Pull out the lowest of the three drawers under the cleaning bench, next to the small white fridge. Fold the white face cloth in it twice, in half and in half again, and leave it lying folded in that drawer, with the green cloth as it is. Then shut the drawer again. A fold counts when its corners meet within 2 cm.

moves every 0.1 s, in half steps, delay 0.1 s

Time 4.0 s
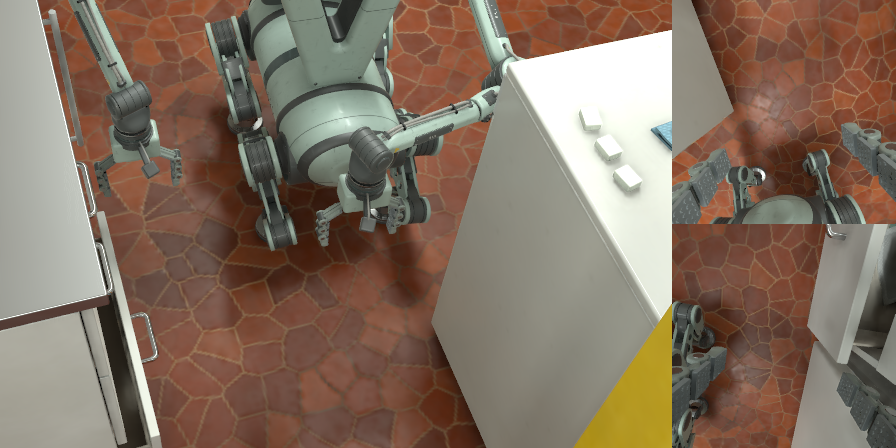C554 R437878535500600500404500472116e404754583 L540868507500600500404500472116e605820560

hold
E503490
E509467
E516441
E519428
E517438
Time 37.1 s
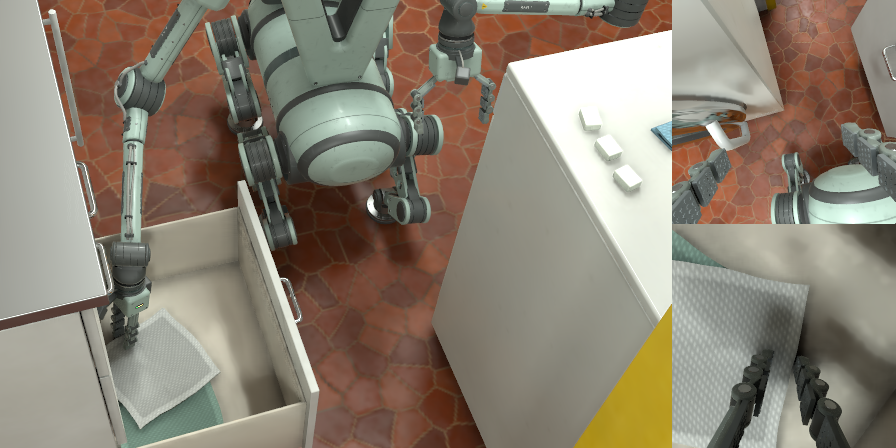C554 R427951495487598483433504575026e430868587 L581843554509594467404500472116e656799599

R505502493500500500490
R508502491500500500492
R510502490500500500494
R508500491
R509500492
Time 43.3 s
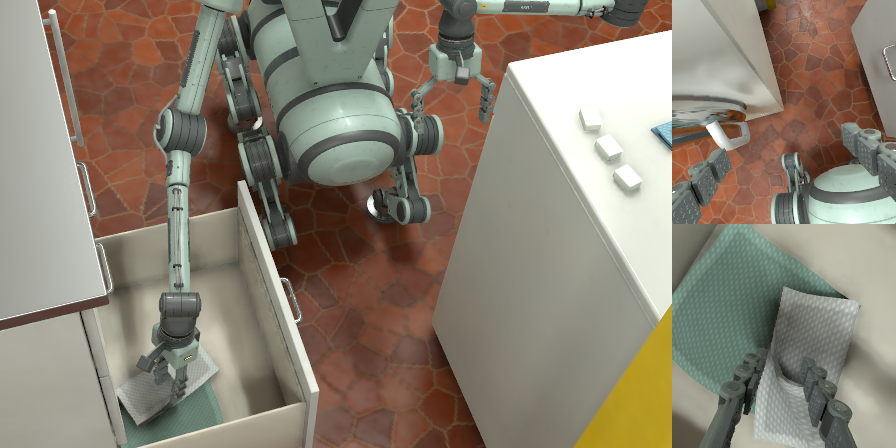C554 R454943465488598482434506575039e454862557 L581843554509594467404500472116e656799599

R515462521491522489500
R514478527496530493500
R516486526501532494500e499514521
R515488524501528494500
R511490517500522497500
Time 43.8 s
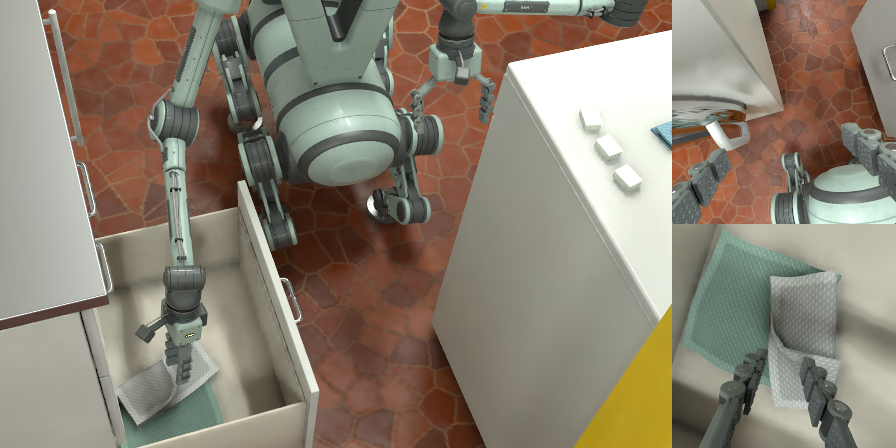C554 R458935471491597478455516588039e449869568 L581843554509594467404500472116e656799599

R507496512502514499500
R504496505502508499500
hold
hold
hold
R498502501500492500500
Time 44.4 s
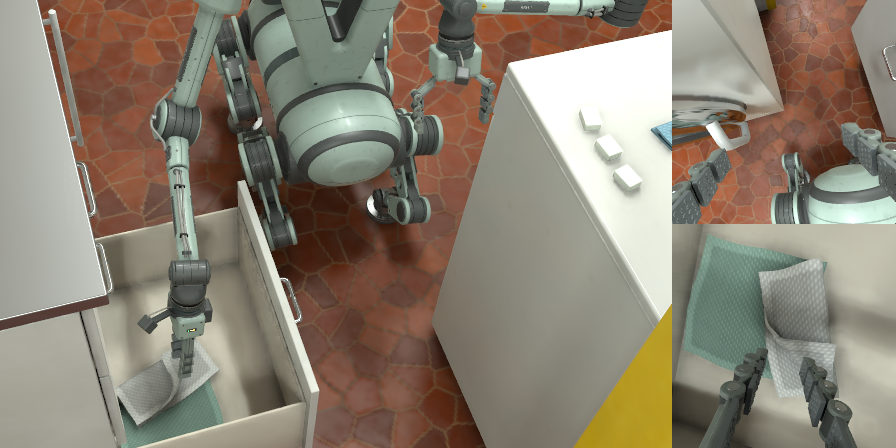C554 R459934473491597479464516592039e450870570 L581843554509594467404500472116e656799599

R495502504503486500500
R492500509506480501500
R490498510506472501500
R489500512507466499500
R487502513507466499500
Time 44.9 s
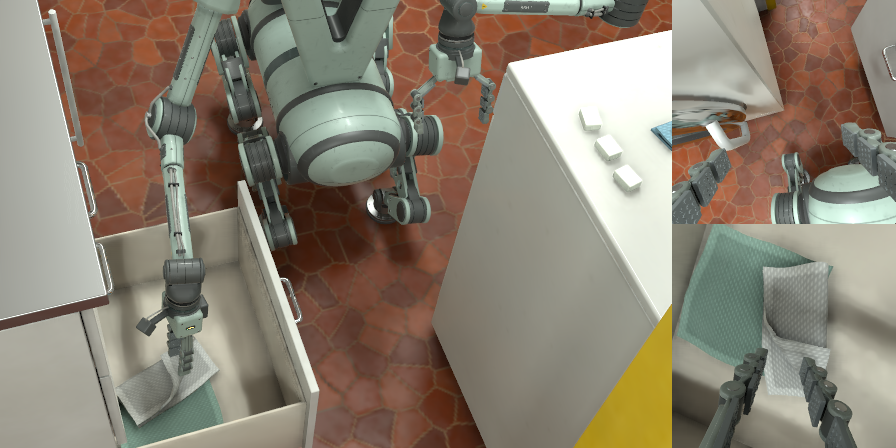C554 R458934475493598481450513585039e447869570 L581843554509594467404500472116e656799599

R487502513507466499500
R487500513507464499500
R489498512507464499500
R489500515508466501500
R490500513508466501500
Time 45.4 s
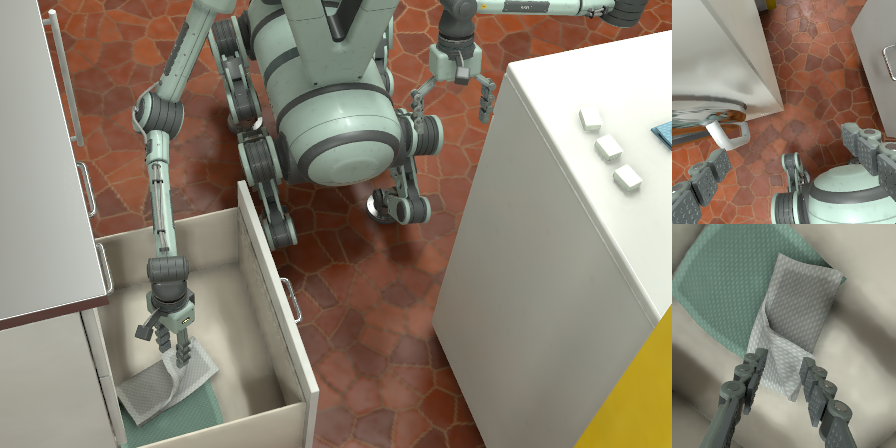C554 R455934478500599486424508564039e441867570 L581843554509594467404500472116e656799599

R489500512507466499500
R487500513507466499500
R487500513508466501500
R489500512508466501500
R490500510507470499500
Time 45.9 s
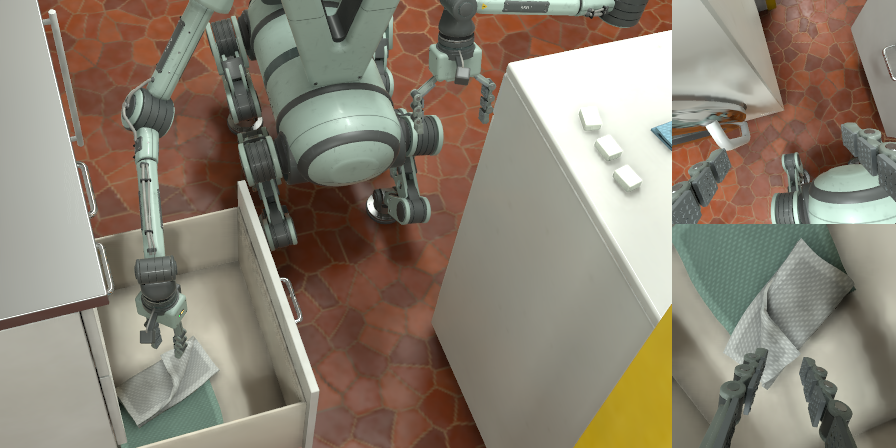C554 R451934482502600494407504537039e437863569 L581843554509594467404500472116e656799599

R491500508504478499500
R494500505503486500500
R498500504503492500500
hold
hold
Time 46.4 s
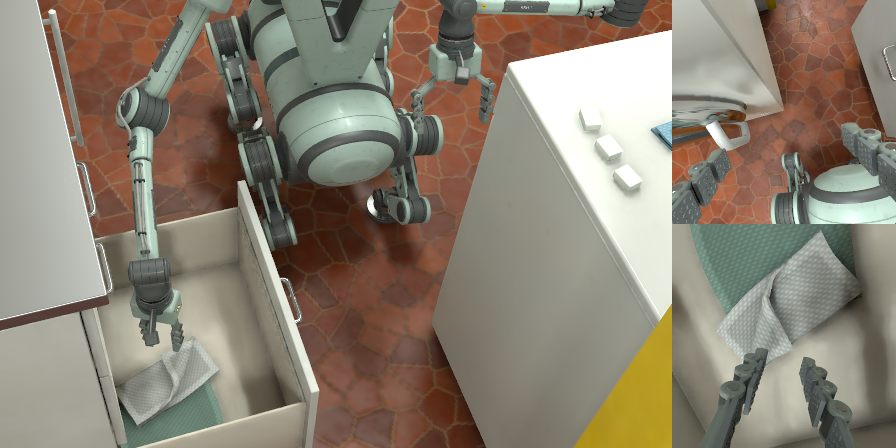C554 R450934484503600499402503518039e435862568 L581843554509594467404500472116e656799599

hold
R496516498500502500500
R492532499
R491540502500502500500
R493540501
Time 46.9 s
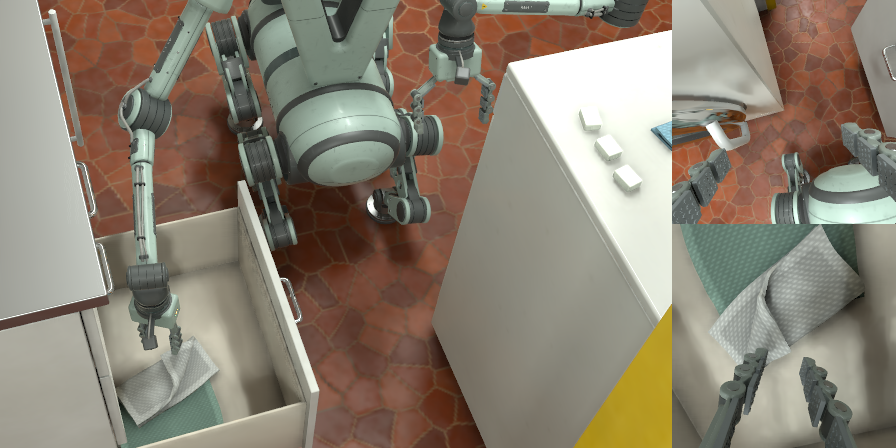C554 R448939484503600500402503519039e436862567 L581843554509594467404500472116e656799599

R496536501
R497530500
R500524500
R500520500
R500512500
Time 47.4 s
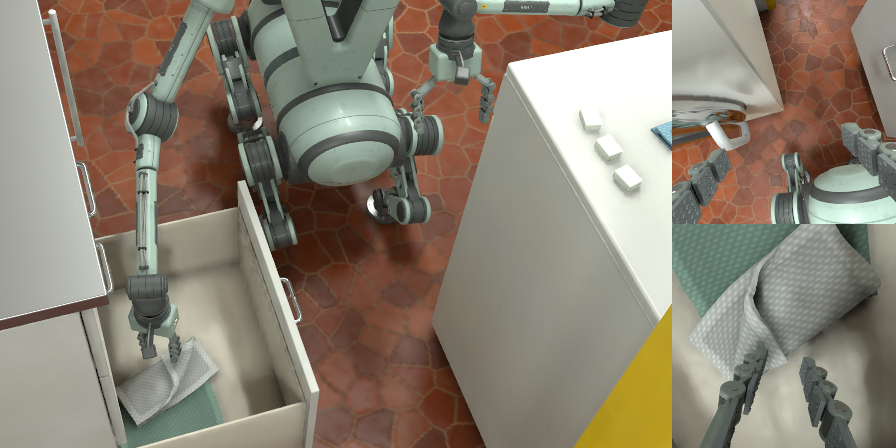C554 R448948484503600500402503519039e439863566 L581843554509594467404500472116e656799599

R500504500
hold
R500500500500500500487
hold
hold
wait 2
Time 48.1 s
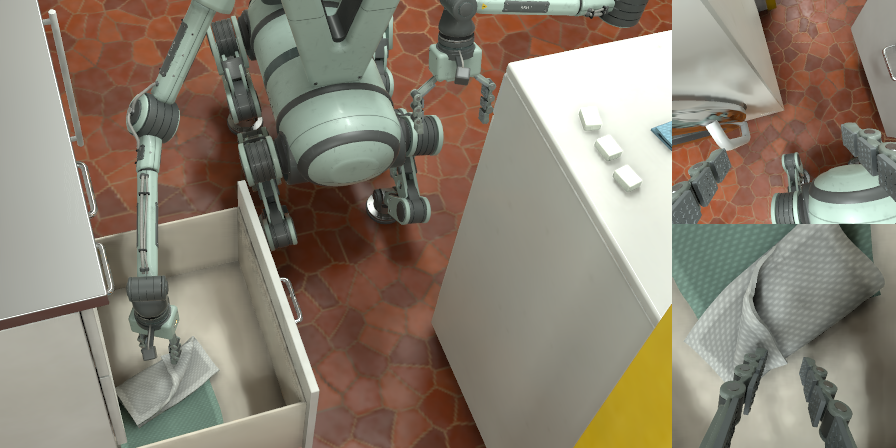C554 R448949484503600500402503519039e440863566 L581843554509594467404500472116e656799599

hold
hold
hold
R500500500500500500487
R504500499
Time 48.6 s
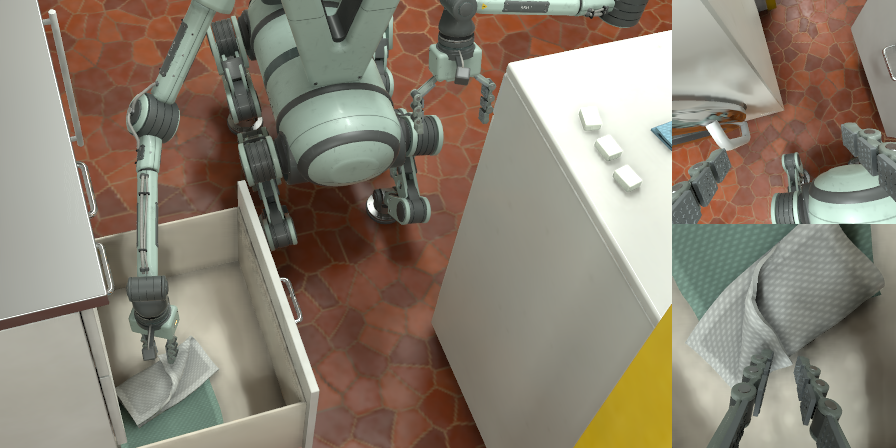C554 R448948484503600500402503519026e440863566 L581843554509594467404500472116e656799599

R509500498500500500490
R513500497500500500493
R513500497500500500494
R513500497
R512500498
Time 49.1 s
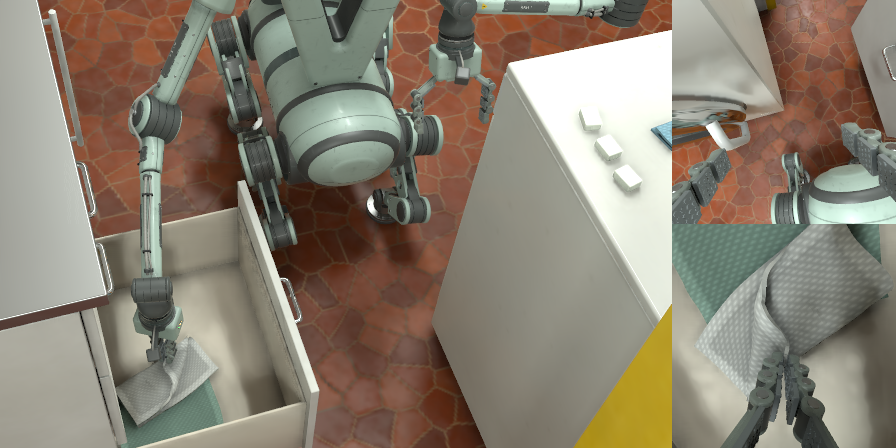C554 R450948484503600500402503519003e441863565 L581843554509594467404500472116e656799599

R507500499
R504498499
R509486498
R516472497
R516468497
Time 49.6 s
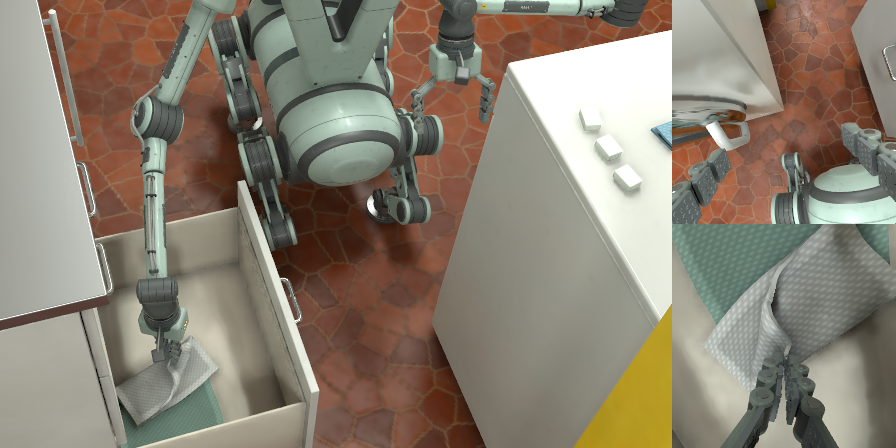C554 R453947483503600499402503519003e442864565 L581843554509594467404500472116e656799599

R516472497
R509484498
hold
hold
hold
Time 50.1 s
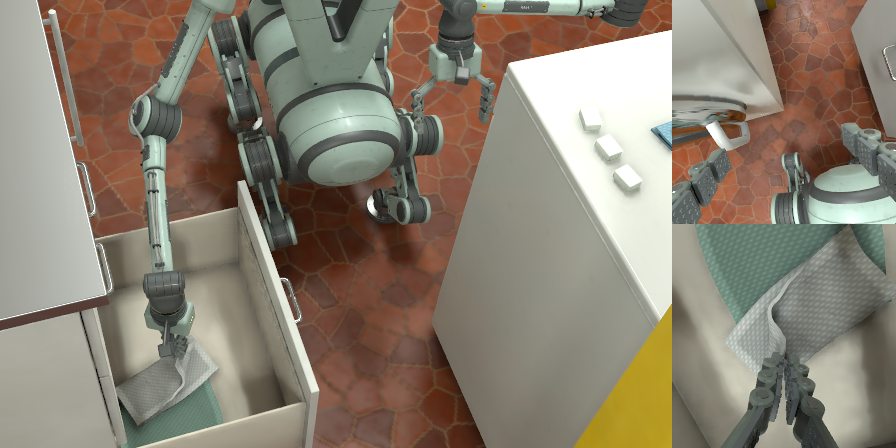C554 R456941483503600500402503519003e441863565 L581843554509594467404500472116e656799599

R513498497500500503500
R529498494501500507500
R540504492503500510500
R546510490503500513500
R546520490502500512500
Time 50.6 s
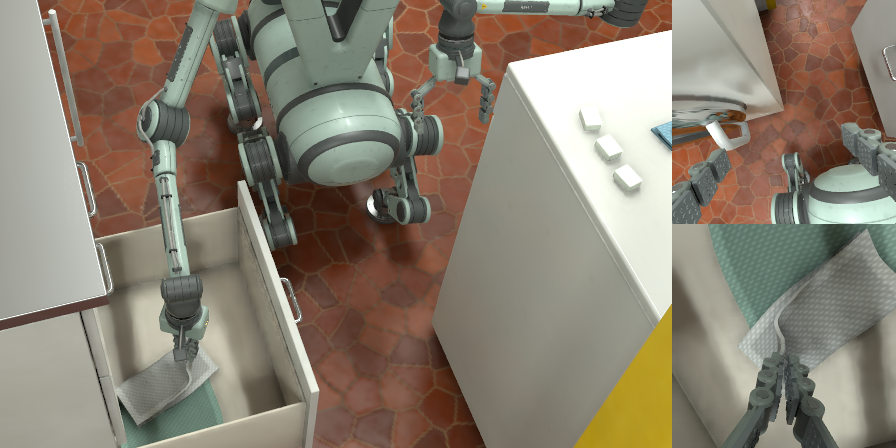C554 R462942481497600501402497519003e445864563 L581843554509594467404500472116e656799599

R540528492500500510500
R529528494501500507500
R520520496501500504500
R509510498500500503500
R504504499
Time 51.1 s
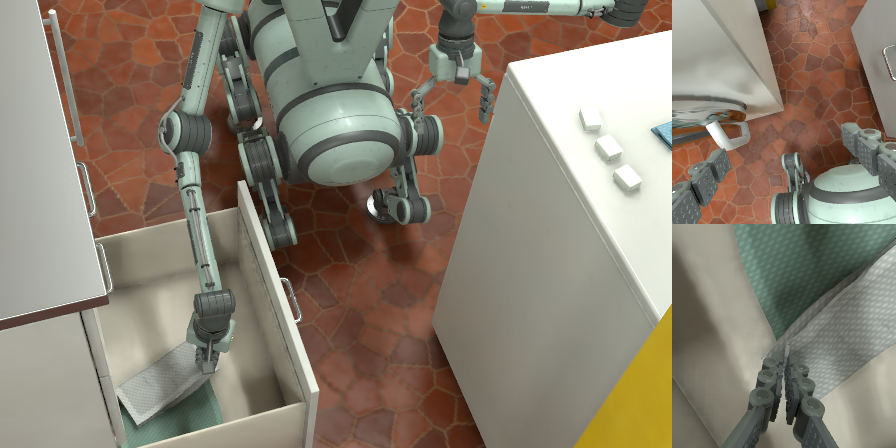C554 R471948480490599502402490519003e456864557 L581843554509594467404500472116e656799599

hold
R500500500
R500500500500500500536
hold
R500500500
hold
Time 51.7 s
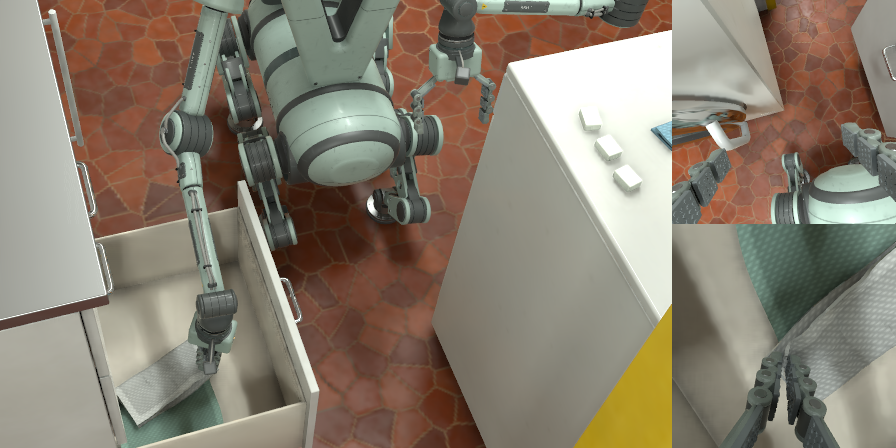C554 R471948480490599502402489519009e457864557 L581843554509594467404500472116e656799599

hold
hold
hold
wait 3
R500498500
R502486499499500493500
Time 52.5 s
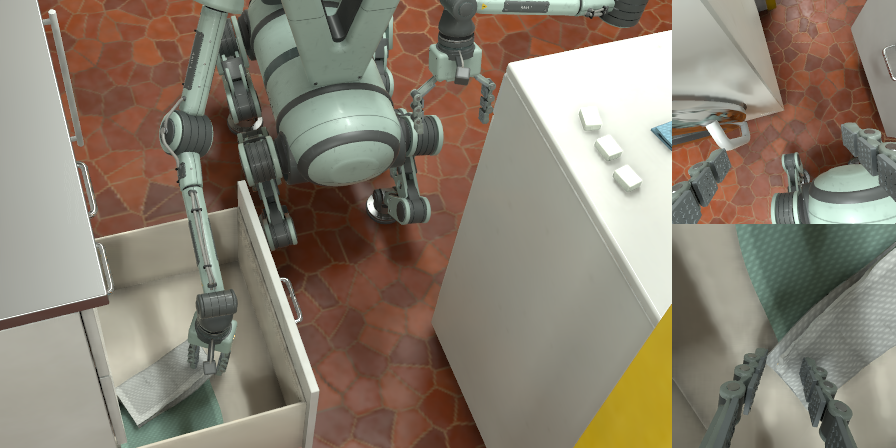C554 R471948479490599502402489519039e457864557 L581843554509594467404500472116e656799599

R504472499497500487500
R506460501497492484500
R504454505497484484500
R502464506498476491500
R498482510498468501500e474492506
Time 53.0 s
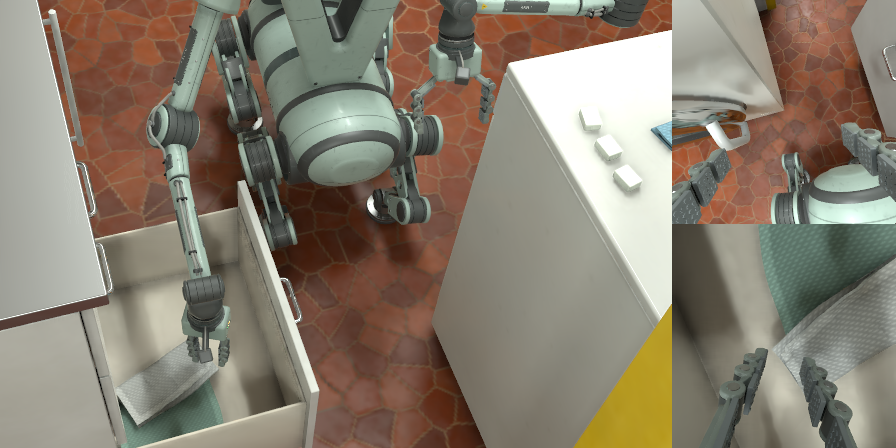C554 R472939480501600499401501511039e450864561 L581843554509594467404500472116e656799599

R496490511499464506500
R496490511499464506500
R498492510499464506500
R495492509498464507500
R496494511498464507500
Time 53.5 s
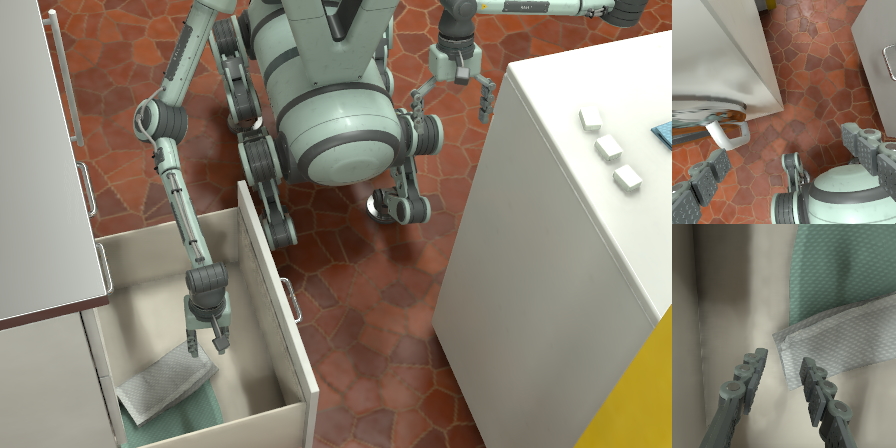C554 R471936483497600497403496477039e444863563 L581843554509594467404500472116e656799599

R496498511499464506500
R498500510499464506500
R495498509499464506500
R495498509499466506500
R499500508498470504500
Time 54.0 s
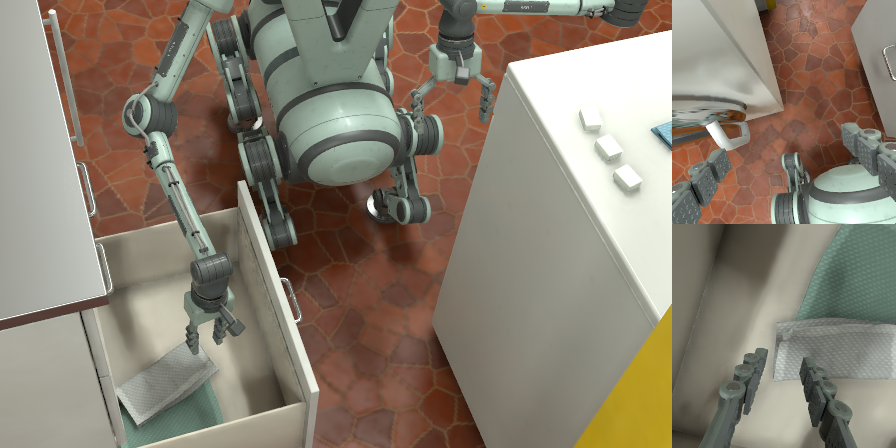C554 R470935486492600494417490445039e439862565 L581843554509594467404500472116e656799599

R498500507498478504500
R498500504500486503500
R498502501500492500500
R500500500
hold
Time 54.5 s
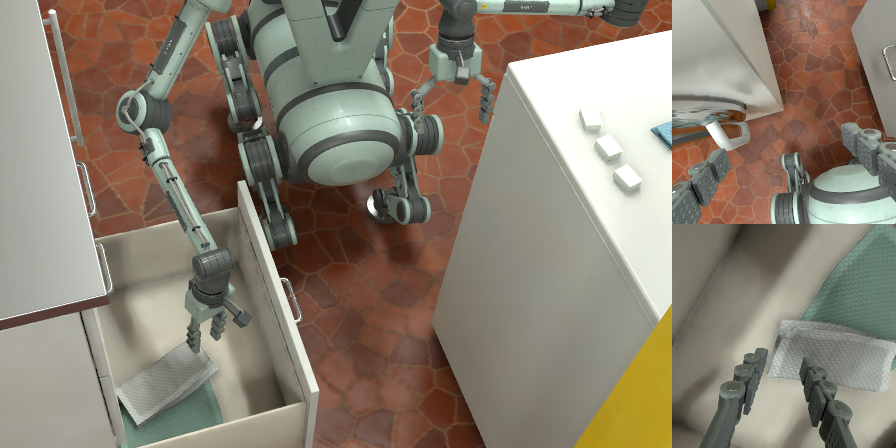C554 R470935487491599492427488433039e436861566 L581843554509594467404500472116e656799599

hold
R495518504
R492538506500498500500
R491550508
R491550505500498500500
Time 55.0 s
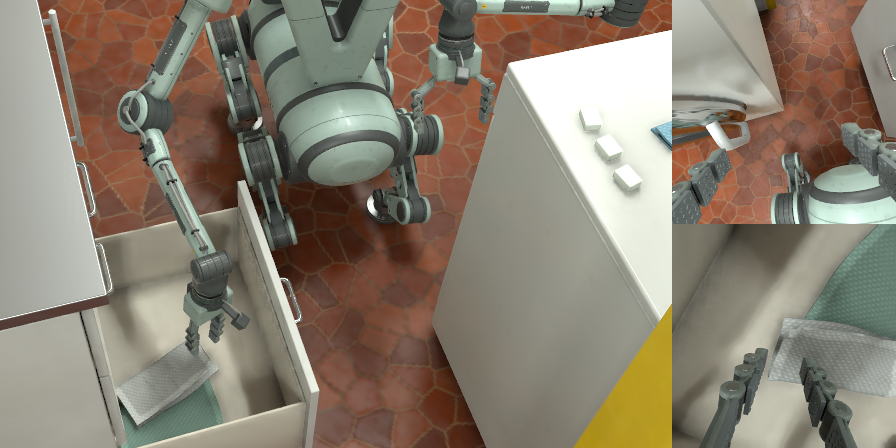C554 R469941488491599492428488432039e436862567 L581843554509594467404500472116e656799599

R493544504
R494534499
R496530498
R499526498
R500514500
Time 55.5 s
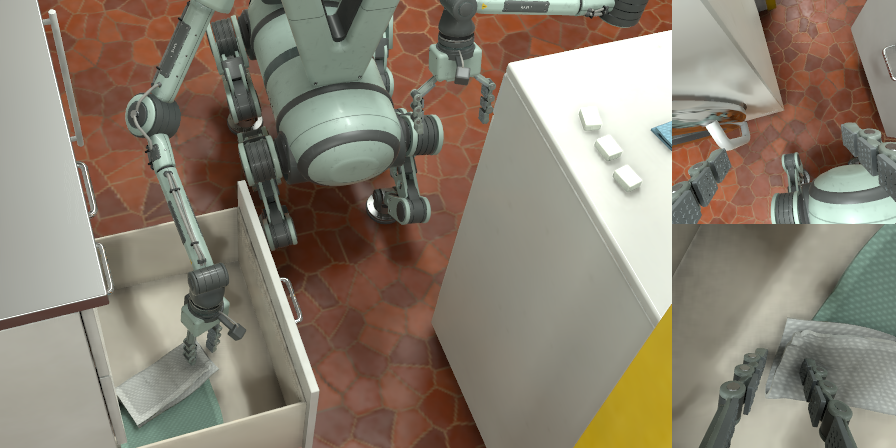C554 R467951488491599492428488432040e440864567 L581843554509594467404500472116e656799599

R500510500498500501487
hold
hold
hold
R498510501500500500500
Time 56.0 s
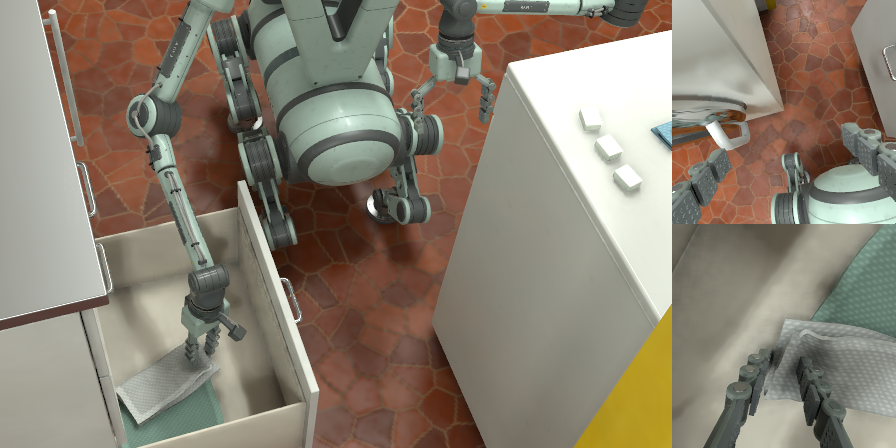C554 R467951487491599491428487432027e440864567 L581843554509594467404500472116e656799599

R501508504502500499497
hold
hold
R501508504502498499490
R498508501
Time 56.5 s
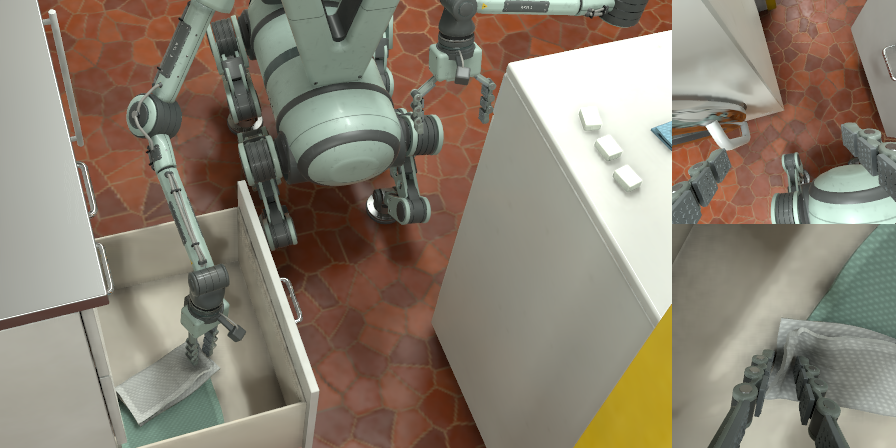C554 R467951487491599491428487432023e440864567 L581843554509594467404500472116e656799599

R494508499502500499490
R492506496502502499493
R491506495502500499494
R489506493
R486506493
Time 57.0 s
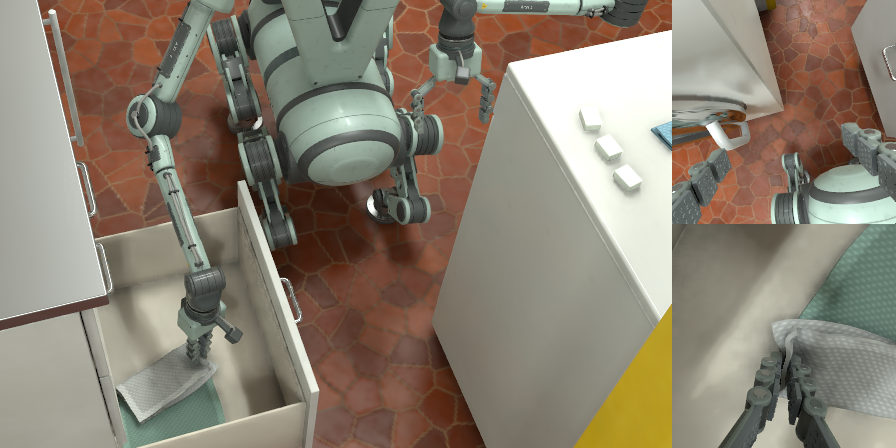C554 R465951486491599491429488431006e440863566 L581843554509594467404500472116e656799599

hold
R494506499
R492496496
R485482491
R479466484500502503500
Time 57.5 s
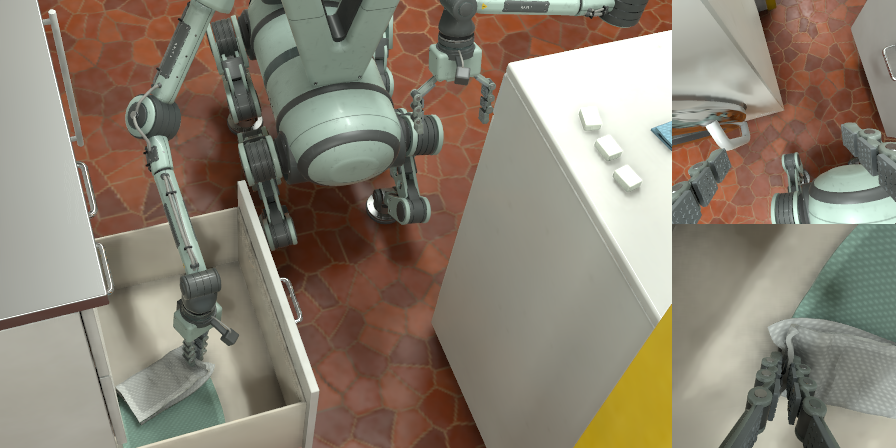C554 R463950484491599491429488431006e440863565 L581843554509594467404500472116e656799599

R479452478
R478446477498500501500
R478448479
R482460484
R487472487498500501500
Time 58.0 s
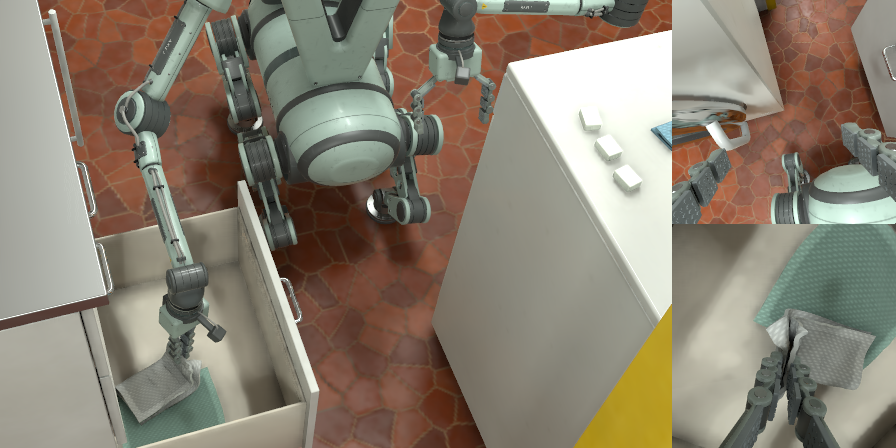C554 R457937479490599490428486432006e436858563 L581843554509594467404500472116e656799599

R495486494
hold
hold
R490498490498500504500
R478496479495500507500
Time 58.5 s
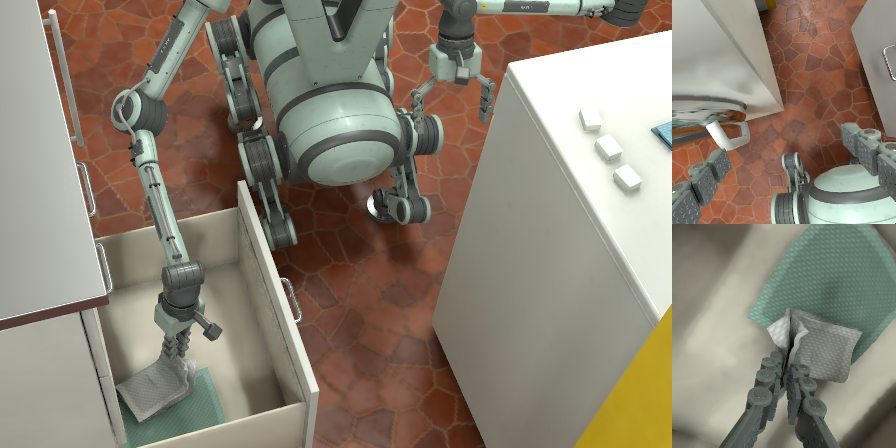C554 R456934477489599490429485432006e434857562 L581843554509594467404500472116e656799599

R466498468491500508500
R458506462490500510500
R458518459490500510500
R462532464490500510500
R468540467491500508500
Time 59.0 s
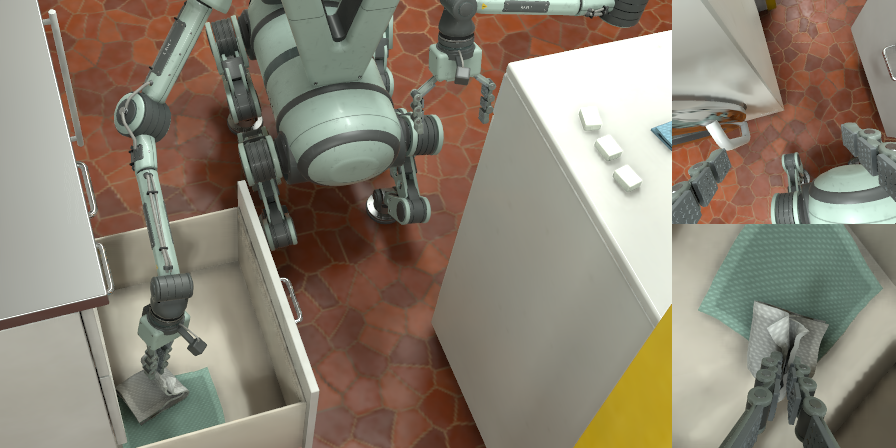C554 R446937468481597483430474433006e437855559 L581843554509594467404500472116e656799599

R471544472492500506500
R478536479494500505500
R486526486495500504500
R494512492
hold
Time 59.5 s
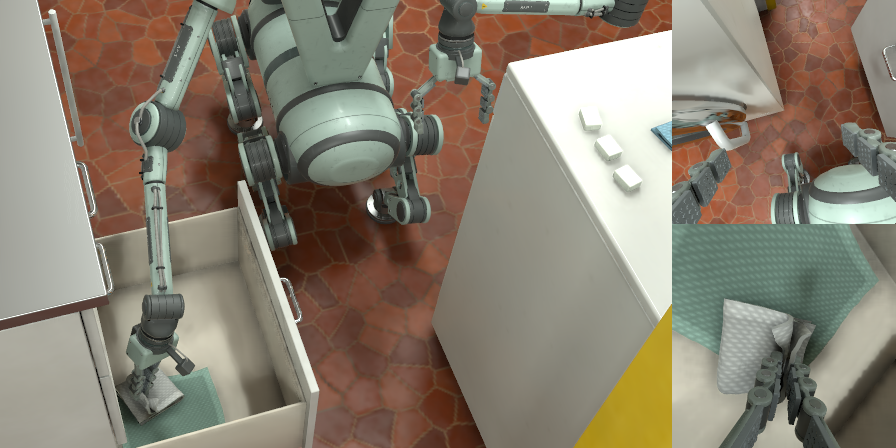C554 R440946462477595478431468435006e444855554 L581843554509594467404500472116e656799599

hold
R500502500
hold
hold
R500500500498500501534
hold
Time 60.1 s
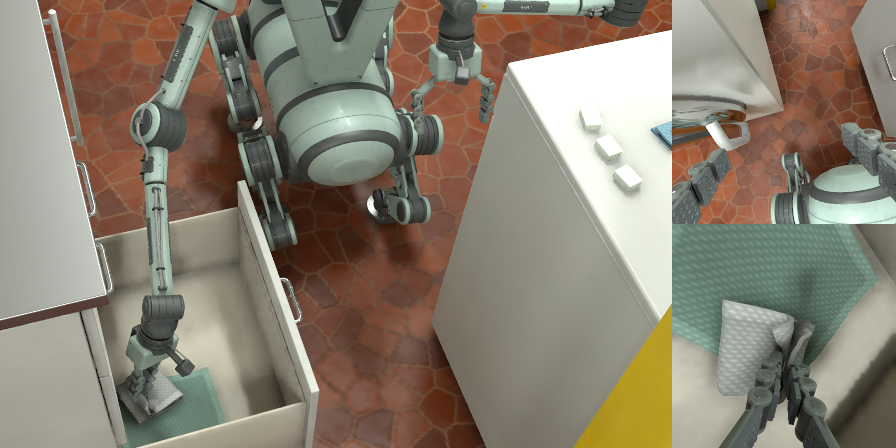C554 R440946462477595478431468435006e445855553 L581843554509594467404500472116e656799599

hold
hold
hold
hold
hold
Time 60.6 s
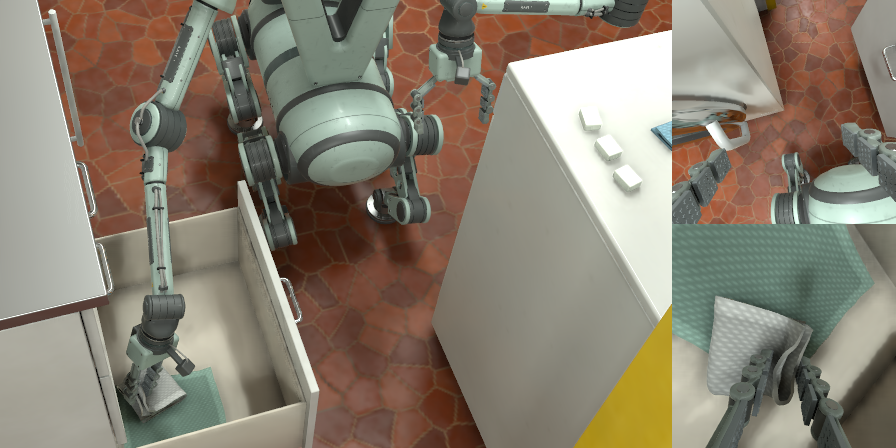C554 R440946462476594477432467435034e445855554 L581843554509594467404500472116e656799599

hold
hold
hold
R500498500
R499488498495500504500
R502474499492500509500
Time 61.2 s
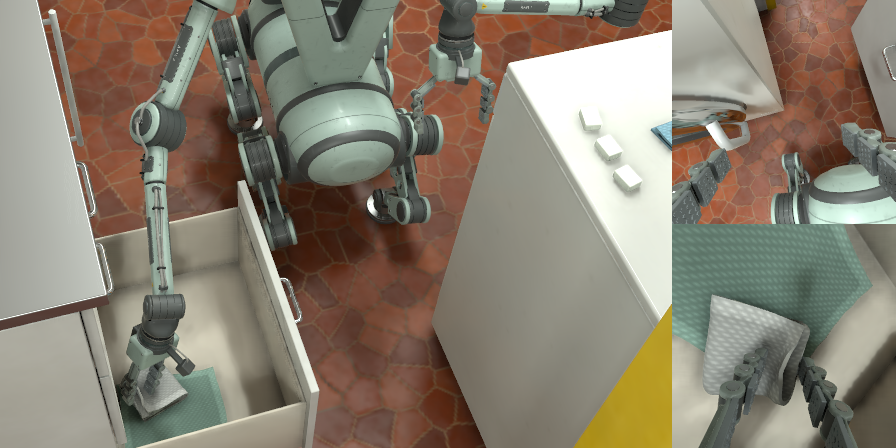C554 R440946462476594477432467435040e444855554 L581843554509594467404500472116e656799599

R518456503489500515500
R539444507486500514500
R563452513
R576466517
R566478513
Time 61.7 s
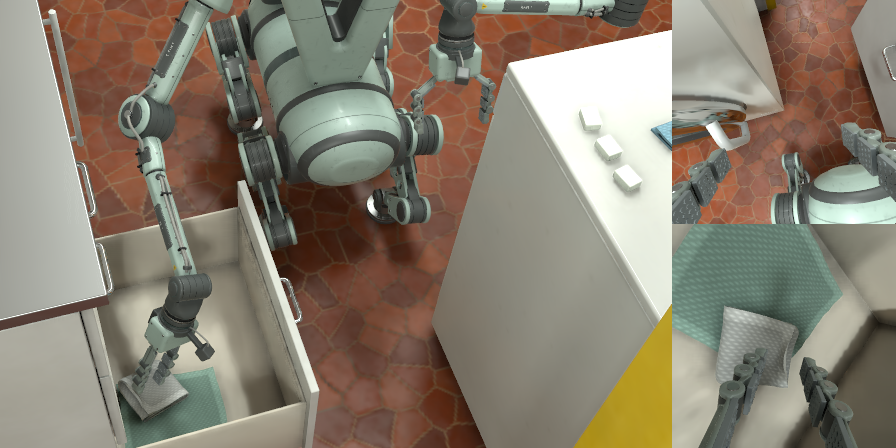C554 R448934463467589469435455439040e439857559 L581843554509594467404500472116e656799599

R543486508
R521494503500500500500
hold
R500500500
hold
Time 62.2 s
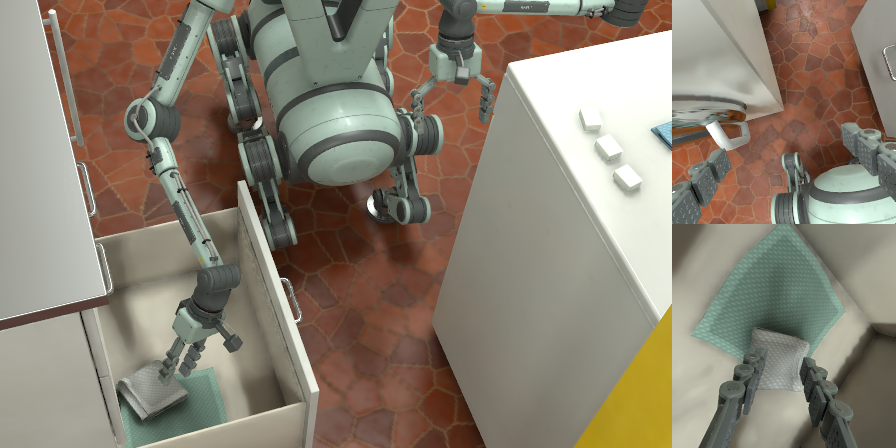C554 R458931466467589468435455439040e441859559 L581843554509594467404500472116e656799599

R500500500501498502500
R497500500503494503500
R499500498505488503500
R496502495507482505500
R495502497509474508500
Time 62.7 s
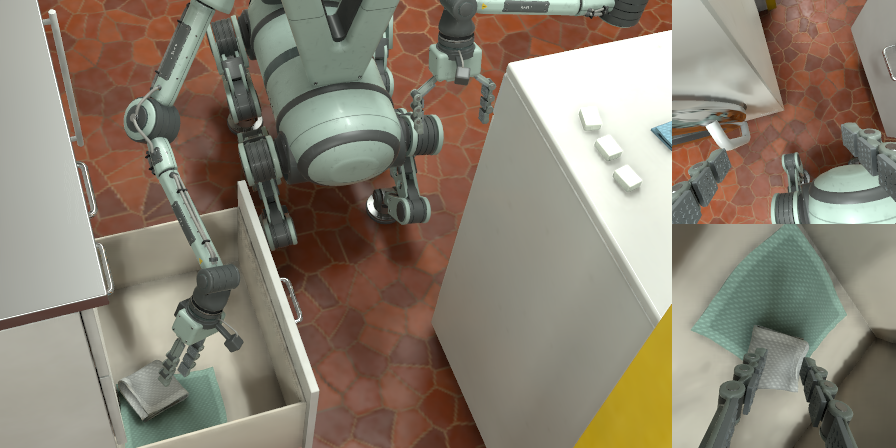C554 R458931465467589469441455433040e441858559 L581843554509594467404500472116e656799599

R495502497512470508500
R495502494513470510500
R495504494513468510500
R495502494513468510500
R493502495513468510500
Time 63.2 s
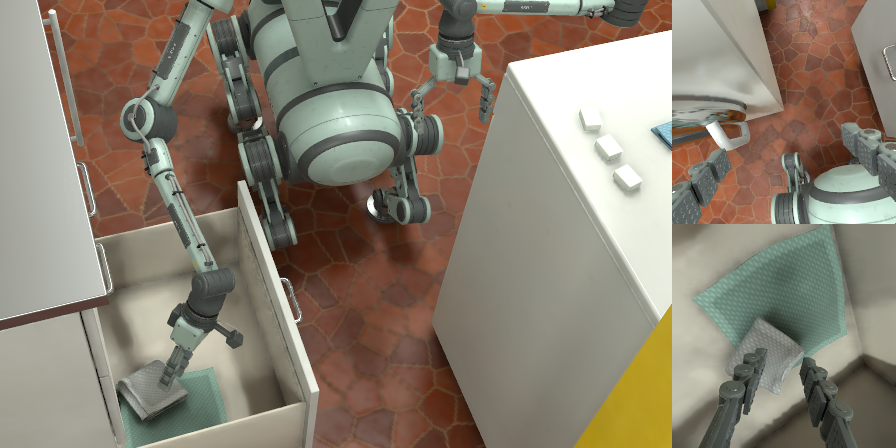C554 R456931464468590470467460414040e440855557 L581843554509594467404500472116e656799599

R493502495513468510500
R493502495513468510500
R493502495512468508500
R493502495512470508500
R495502494512470511500
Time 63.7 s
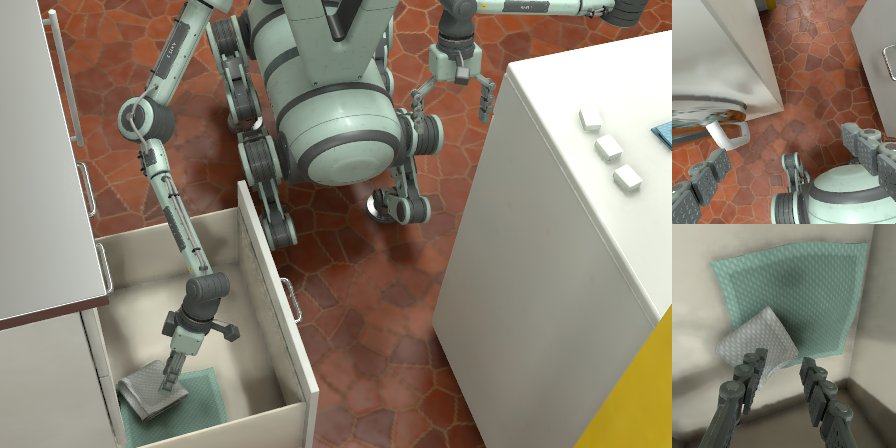C554 R454932463469591472499470405040e439853554 L581843554509594467404500472116e656799599

R496504495512468511500
R496502495513468510500
R493502495513468510500
R493502495512468508500
R493502495512468508500
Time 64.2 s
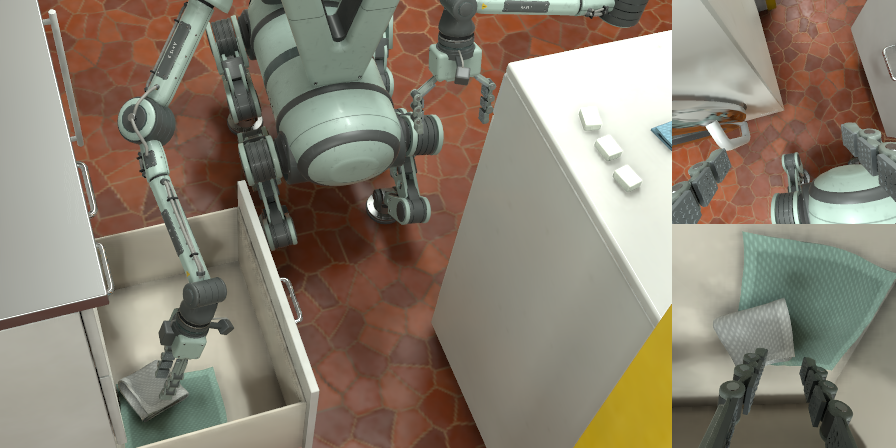C554 R453933461468591473531483406040e440850551 L581843554509594467404500472116e656799599

R495502494513470510500
R495502494513470510500
R495502494512468511500
R493502495510470510500
R497504497511474507500
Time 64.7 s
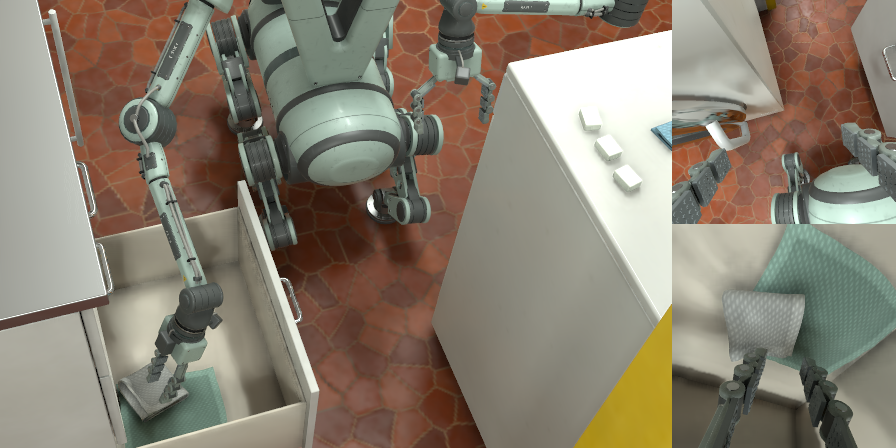C554 R451933459467591475558498419040e441848549 L581843554509594467404500472116e656799599

R496500495508480506500
R497500497507486505500
hold
R500500500500498500500
hold
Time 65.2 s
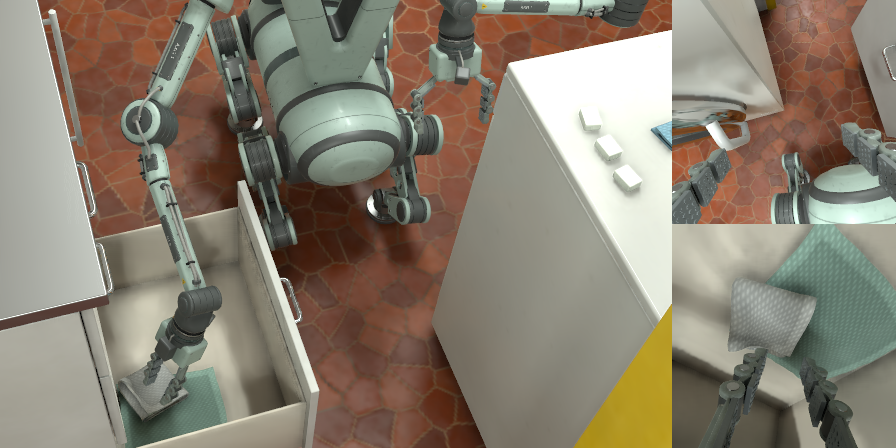C554 R451934459467591476569505428040e442847548 L581843554509594467404500472116e656799599

R498500501
R501498502500500500460
R513486503
R528470505498498501500
R545450510497494500500e477486501
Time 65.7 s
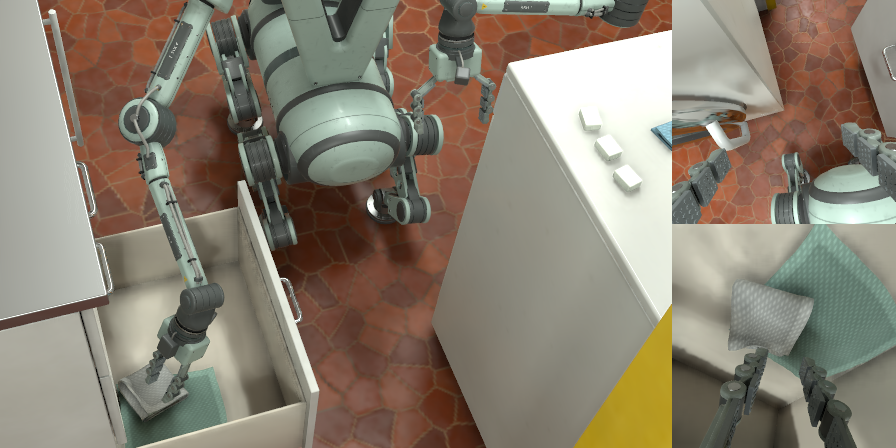C554 R453931459467591475570505428035e441847548 L581843554509594467404500472116e656799599

R558434514497492500500
R565424516498492501500
R571422517498492501500
R572418515497490503500
R574418517496490501500
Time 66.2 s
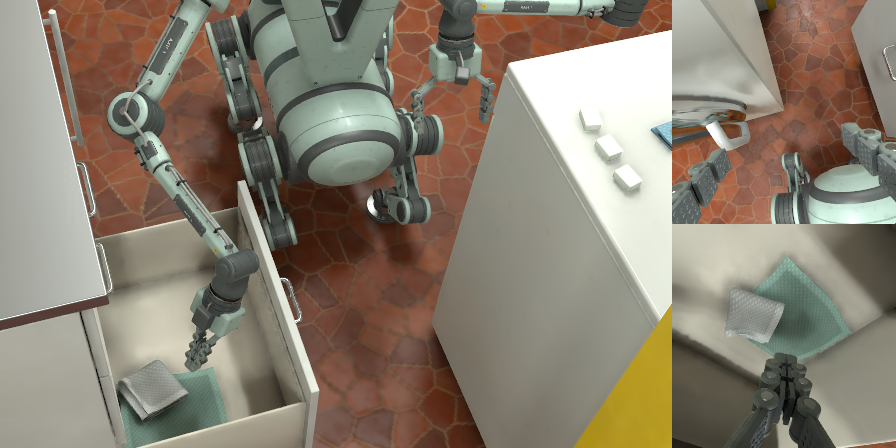C554 R470912463469590469575503434000e436843548 L581843554509594467404500472116e656799599

R572420518497492500500
R572418515498492501500
R574418514498490501500
R575422516497490500500
R579430517496492501500
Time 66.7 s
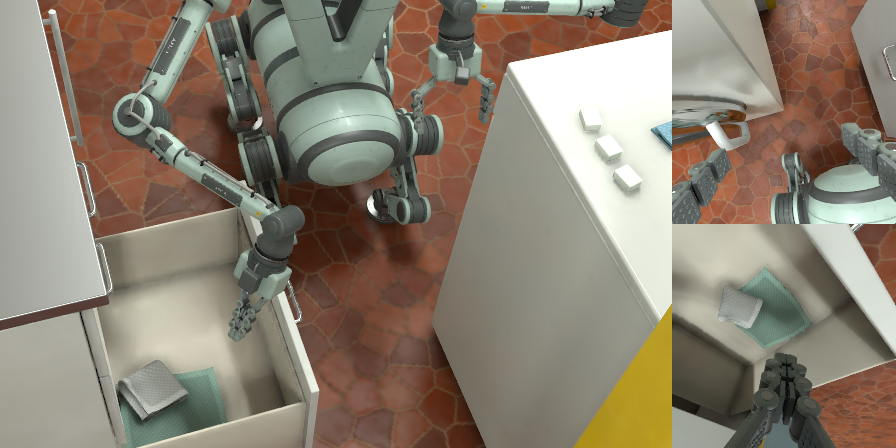C554 R490889468471589463581502441000e440839543 L581843554509594467404500472116e656799599

R589442517497490503500
R598460518497488503500
R603478518496488501500
R606496516496488501500
R600518514496488501500
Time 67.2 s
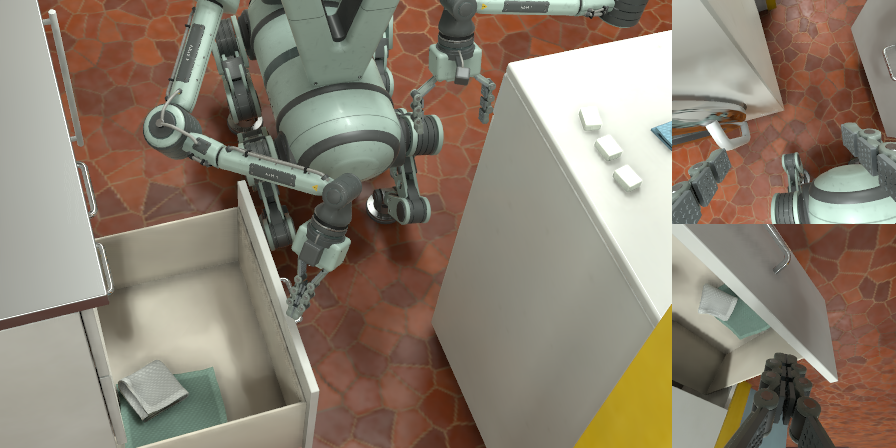C554 R516878473474587457587501450000e454838537 L581843554509594467404500472116e656799599

R567552509496490501500
R530582501497490500500
R493586495497492500500
R470568489
R453540484499498498500
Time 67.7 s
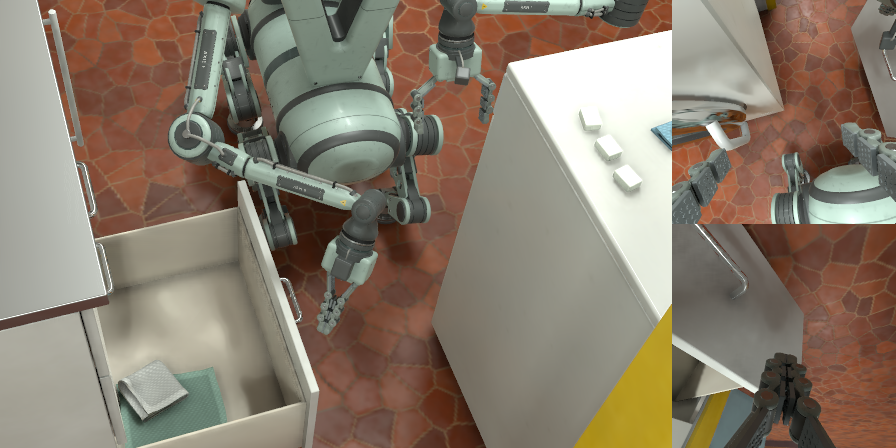C554 R527894474477585452590501457000e464843538 L581843554509594467404500472116e656799599

R443518482499500498500
R431506476497510503500
R418502469494520505500
R396502462494528508500
R392502460492530509500
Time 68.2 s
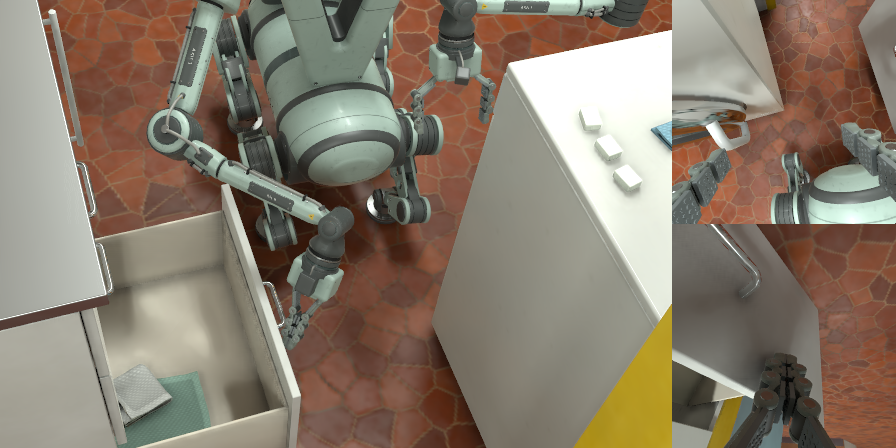C554 R509898467471583452586501449000e455844540 L581843554509594467404500472116e656799599

R390502461490530510500
R389502462492530509500
R389502462492532509500
R389500462492532509500
R390500464492532509500
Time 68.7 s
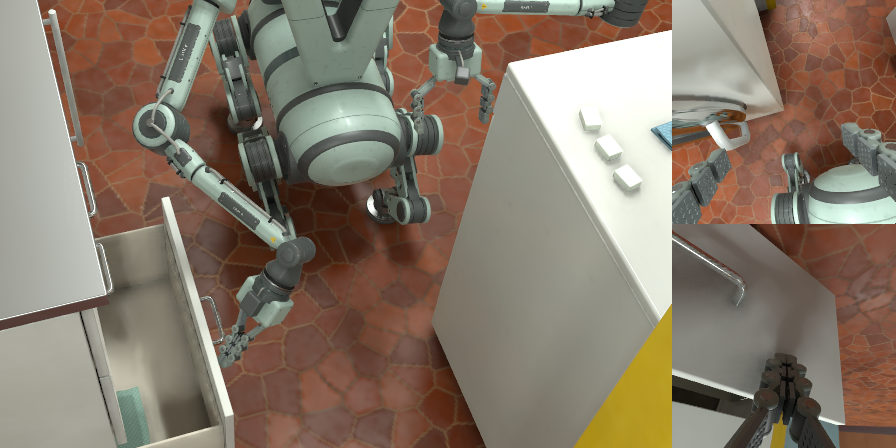C554 R481899457452576457569502428000e449842541 L581843554509594467404500472116e656799599

R388500462490532510500
R391500463490530510500
R395500464492528509500
R410500470494524508500
R427500477495518507500
